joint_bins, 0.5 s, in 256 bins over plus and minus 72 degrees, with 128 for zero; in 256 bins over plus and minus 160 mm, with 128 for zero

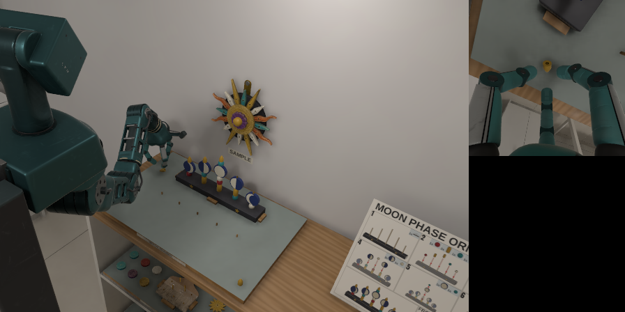R joints -28 44 77 -22 -85 -157, 605 215 68, 3 -7 -100, -100 5 -3, 33, tips 0 -25 152, 21 12 152, -22 13 152. Torso joints 595. Base. Camera -302 -552 952, 72 37 -58, 50 -86 8

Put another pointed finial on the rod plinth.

128 124 124 128 136 130 43 128 131 127 124 125 127 132 125 127 128 128 128 128
